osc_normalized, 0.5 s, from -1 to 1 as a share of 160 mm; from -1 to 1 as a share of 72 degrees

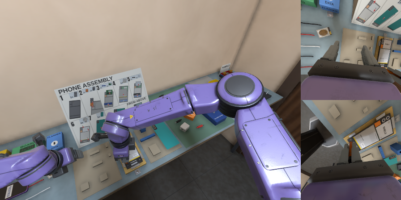R 425 18 893, 0 0 -100, 99 -13 0, 11. L 455 224 910, 49 -3 -87, 22 -96 15, 70. Base. Camera 131 -19 1450, 73 -17 -66, -22 -97 0

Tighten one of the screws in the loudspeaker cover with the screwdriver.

[0.007, -0.014, 0.006, 0.000, -0.001, -0.810, 1.00, 0.000, 0.000, 0.000, 0.000, 0.000, 0.000, -0.48, 0.000, 0.000, 0.000]
